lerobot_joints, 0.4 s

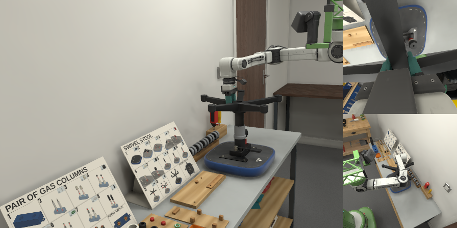R joints 21 86 -92 101 89 -89 80, 830 209 324, -7 0 -100, 1 -100 0, 42. Torso joints 553. Base. Camera 181 1740 729, 55 -80 -25, -83 -55 -6
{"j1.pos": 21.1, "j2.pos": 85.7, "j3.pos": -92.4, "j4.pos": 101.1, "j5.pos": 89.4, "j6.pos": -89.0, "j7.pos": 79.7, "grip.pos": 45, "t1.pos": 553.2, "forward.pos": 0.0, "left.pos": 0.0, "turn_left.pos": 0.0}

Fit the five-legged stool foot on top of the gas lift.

{"j1.pos": 21.0, "j2.pos": 85.7, "j3.pos": -92.5, "j4.pos": 100.8, "j5.pos": 89.0, "j6.pos": -89.0, "j7.pos": 79.5, "grip.pos": 61, "t1.pos": 553.2, "forward.pos": 0.0, "left.pos": 0.0, "turn_left.pos": 0.0}
